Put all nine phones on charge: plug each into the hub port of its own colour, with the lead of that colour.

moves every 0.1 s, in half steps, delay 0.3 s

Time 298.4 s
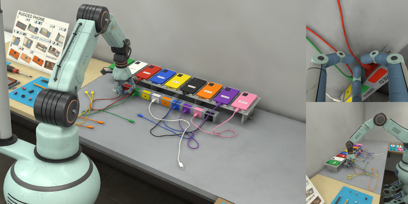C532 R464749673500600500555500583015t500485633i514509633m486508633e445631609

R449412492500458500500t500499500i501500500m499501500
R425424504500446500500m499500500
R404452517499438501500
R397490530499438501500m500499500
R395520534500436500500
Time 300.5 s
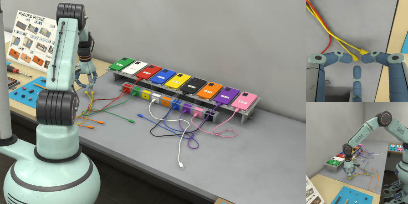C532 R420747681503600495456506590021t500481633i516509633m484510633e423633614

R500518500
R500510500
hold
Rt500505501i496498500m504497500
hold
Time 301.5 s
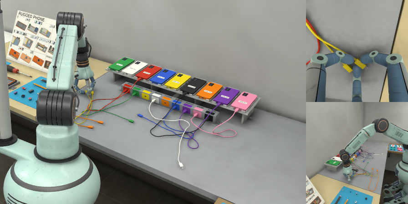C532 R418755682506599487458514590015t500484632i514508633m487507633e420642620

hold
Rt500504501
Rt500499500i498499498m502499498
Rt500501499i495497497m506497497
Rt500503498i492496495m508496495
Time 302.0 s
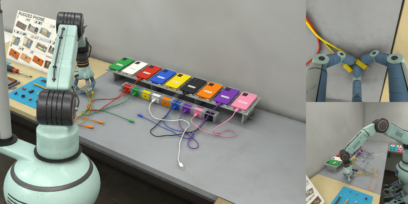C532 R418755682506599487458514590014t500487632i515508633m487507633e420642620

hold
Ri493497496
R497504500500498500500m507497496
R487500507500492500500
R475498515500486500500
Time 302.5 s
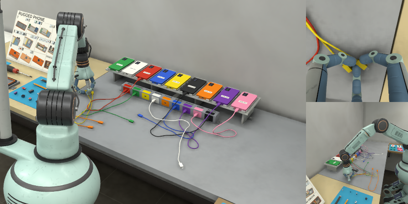C532 R418755682506599487458514590009t500490629i513507631m489505632e420642620

R472498517500484500500
R477498513500482500500
R487500507t500498501i496499497m503499497
R496500504t500493502i501502499m497503499
R499500501501500501500t500490504i505504501m493506501
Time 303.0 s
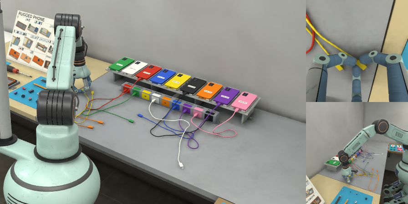C532 R413755685508599488449514585009t500490629i513506632m489505632e417644620

R500500500t500490503i506505501m493506501
hold
hold
Ri501500500
Rt500501500
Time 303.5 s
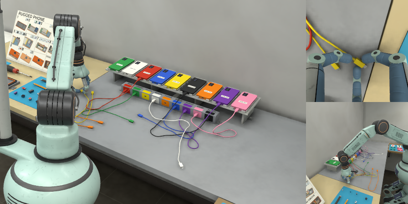C532 R412755685508599488446514583025t500479632i518510632m483510633e416644621

Rt500501500
R500498500i499500500
R500488500
R501474499t500504500i496498500m504498500
R507460499506500503500t500502499i498499499m503498498
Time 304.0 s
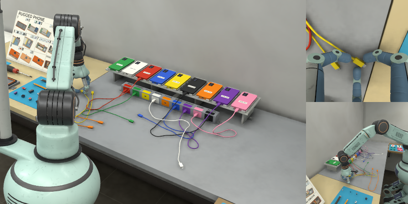C532 R412755685508599488446514583028t500479632i519511632m481511633e416644621

R516450499512500508500t500503500i497498500m503498500
R521454499514500509500t500501499i498499499m502499499
R521466499515500511500t500501501i499499501m501499501
R513484499t500501499i498499499m502499499
Rt500499501i501500501m500500501
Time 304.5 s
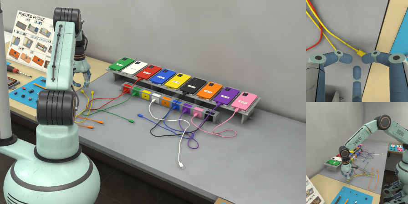C532 R415745685504600495446507584021t500482632i516509632m484509632e418637617

R499500501500500500500t500500501i500500501
Rt500500501i500500501
R499504499m501500500
R495522488500502500500t500503499i496498498m504498498
R489544480500506500500t500501500i499500500m501500500
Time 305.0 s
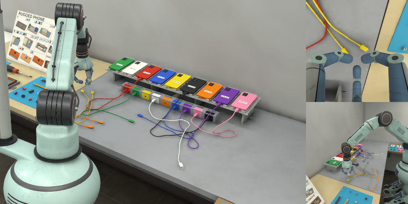C532 R417742686500600500445500584020t500482633i515509633m485509633e422631613

R488554481500510500500t500502498i497498498m503498498
R492554488500510500500t500500501i501500501m499500501
R497540494501506501500t500500501
R500524497t500500501
R500510500500500500500
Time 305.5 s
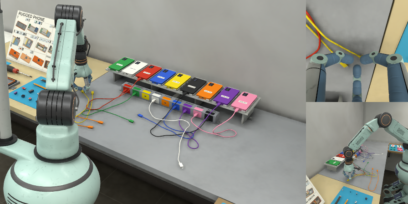C532 R415750682500600500449500586015t500484632i513508632m487508632e421633615

Rt500499501
Ri495498500m505498500
hold
Rt500498502i495498500m505498500
Rt500501501i498499498m502499498
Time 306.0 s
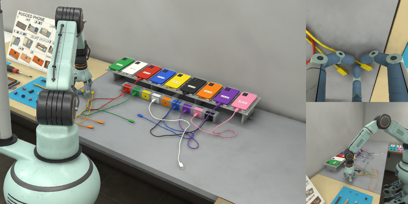C532 R414755681500600500451500587015t500485631i514508633m486507633e421635616

Rt500503499i495497496m505498496
Rt500506498i492496494m508496494
Rm508496495
Rm505498497
Rt500500501i498500499m502499499
Rt500501501
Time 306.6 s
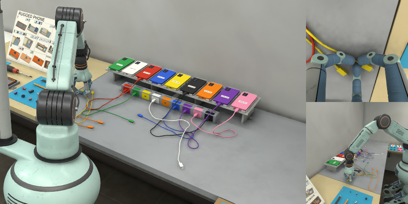C532 R414756682500600500451500587005t500487630i508504630m492504630e421636616

hold
R500498500
R500490500
R499484501
R500478500t500501500m502499499
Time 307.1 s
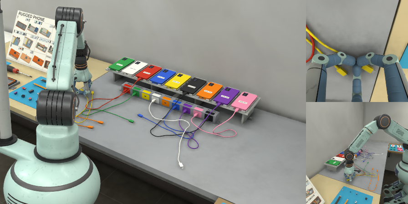C532 R414756682500600500451500587004t500488630i508504630m492504631e421636616

R501472501
R501472501i498499499m503499499
R500482500
Ri497499499
Rt500501500
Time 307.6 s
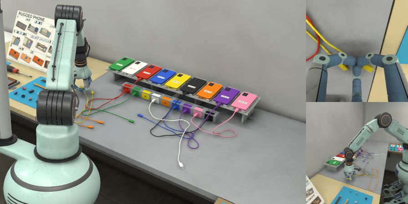C532 R414751682500600500451500587002t500489630i507504630m493504630e421633614

R500500500
hold
R501498499
R513488491500506500500
R528472477499512501500
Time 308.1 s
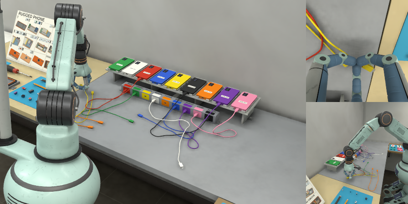C532 R414748682500600500451500587001t500490630i507503631m493503631e421631614

R553450457497520503500
R575436442496530501500t500501500
R590438436494540500500
R596450436493544501500i496499499m503499499
R602464439493546501500
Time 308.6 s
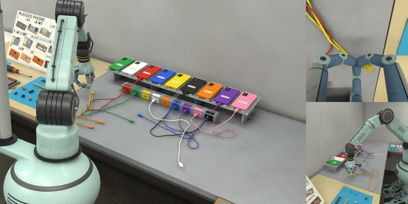C532 R421742676499600499459500591001t500490630i507503631m493503631e424625609

R607476439493546498500
R613494439493546498500t500501500m504499498
R611514446492546500500i496499498
R608542458490546498500
R600562473492544497500t500502499m505498497
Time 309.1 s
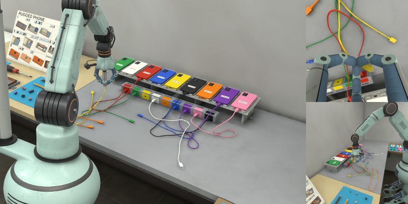C532 R448730659497600495499505600001t500490631i507503631m493503632e436613595

R592574494492544497500
R577572513493542495500
R551554523494530497500
R526530525497518497500
R511514515
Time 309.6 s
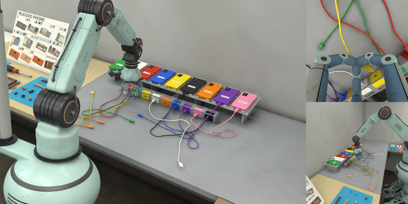C532 R477742649494599490541512590001t500491631i507503632m493503632e451621598

hold
hold
hold
R501496510500498497500
R505494517500496494500
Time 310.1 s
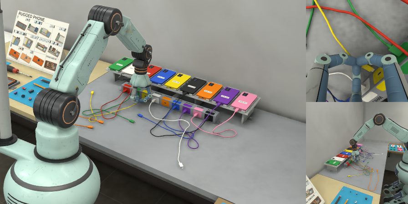C532 R485750653494599488556514582000t500491631i507503632m493503632e456631603

R508496514
R507502507
R507504505
R506502503i495499497
R504500504
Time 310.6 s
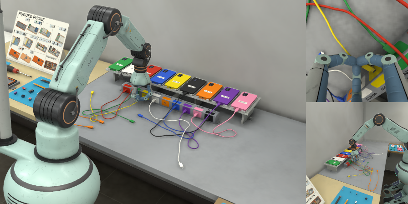C532 R485749655497599488555512583000t500491631i507503632m493503632e456632604

R503498506
R502498509i495500498
R504500507
R503500506
Rt500502499i494499497m506499497
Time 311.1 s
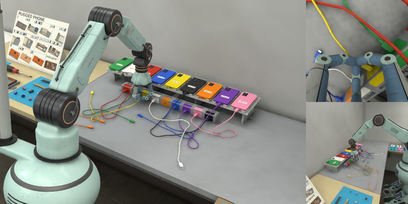C532 R487750656497599488555512583000t500491631i507501631m493502632e456633605

R501500501t500503498i494499496m507499496
Rt500504498i493498495
R501500501i492498495m508498495
R503500503t500505497i491498494m509498494
R504498504t500505497i490497494m510497494
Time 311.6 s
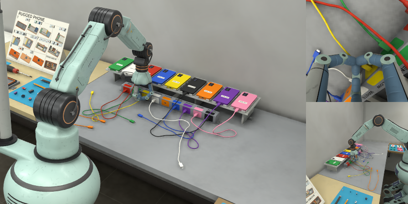C532 R487749658497599488555512583000t500491631i507501632m493501632e457633605

R505498506t500506497i490497493m511497493
R507500507t500506496i489497492m511497492
Rt500507495i488497491m512497491
Rt500508495i487497491m513497491
Ri486496490m513496490
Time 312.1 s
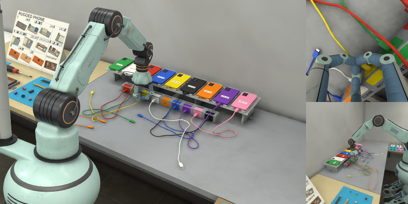C532 R487749658497599488555512583000t500491632i507500632m493500632e457634605

Rt500509494m514496489
Rt500510494i485496489m515496489
R501498501t500510493i484496488m515495488
R500498497i485495488
R500500497t500506495i489497491m510497491
Rt500499499i498502497m501502497
R499500499t500495501i505506500m495506500
Rt500494502i506507501m494507501
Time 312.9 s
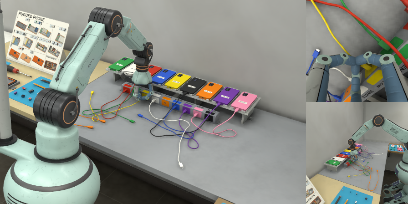C532 R487749658497599488555512583000t500492632i507500632m493500632e457633605

hold
Rt500498500m497503501
hold
hold
hold
